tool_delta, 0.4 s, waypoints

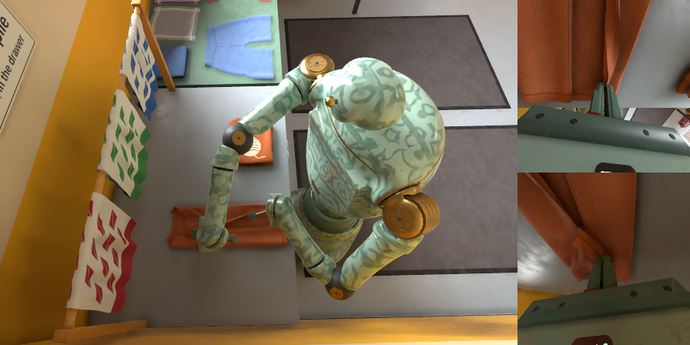R -214 1053 239, -34 91 23, 3 26 -97, 2. L 54 1066 323, -1 97 25, -2 -25 97, 4. Base. Camera 1896, -1 91 41, 100 1 0

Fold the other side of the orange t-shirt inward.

R498498501500500500515 L500500499500500500519 B500500500
